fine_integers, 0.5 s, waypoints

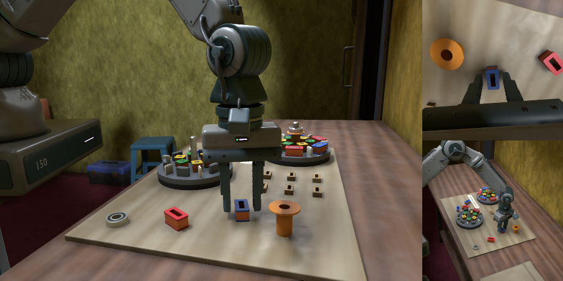R 576 -184 833, 0 0 -100, -100 -8 0, 35. Camera 579 -614 1042, -10 96 -25, 99 9 -5
57601,-18419,83298,23105,-21281,-55,3481

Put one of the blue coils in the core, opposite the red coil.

57599,-18404,82774,23022,-21366,-66,0
